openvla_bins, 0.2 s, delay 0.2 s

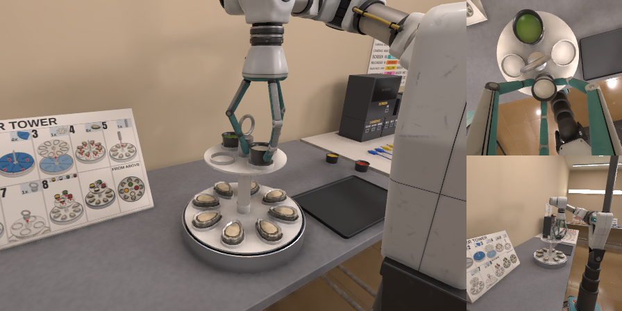R 59 -10 535, 0 92 38, 97 9 -21, 46, tips 0 -30 199, 26 15 199, -25 14 199. Base. Camera 1253, 1 -92 -38

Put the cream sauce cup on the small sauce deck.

128 128 128 128 128 128 72 128 127 128 129 129 128 127 129 128 128 128 128
